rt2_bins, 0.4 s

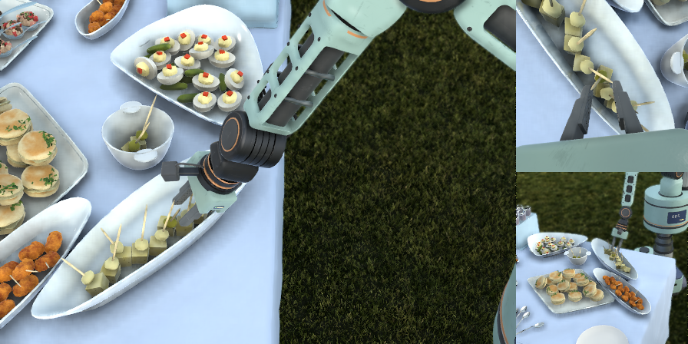R 428 -554 823, 32 -41 -85, -28 -90 33, 28. Camera 913 254 1866, -44 -55 -71, -79 61 2

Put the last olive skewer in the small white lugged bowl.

0 136 119 109 128 128 128 166
